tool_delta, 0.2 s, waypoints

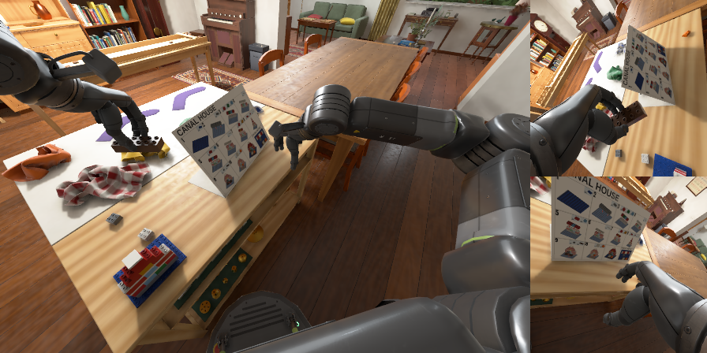R 68 364 401, 0 100 0, -40 0 92, 76, tips 15 2 125, 24 93 126, 6 92 125, -10 40 66, -22 39 60. L -282 243 318, 0 100 0, 6 0 -100, 25, tips 15 -26 124, 23 -66 125, 5 -66 125, -10 -43 56, -22 -42 50. Base. Head -13 46. Camera 587, 1 75 66, 100 -1 0

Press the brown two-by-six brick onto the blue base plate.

R500500500500500500499i499500500m500500500r500500501l500500500 L500499500500500500486t504465486i498519494m500518492r500500500l500500500 B465541518
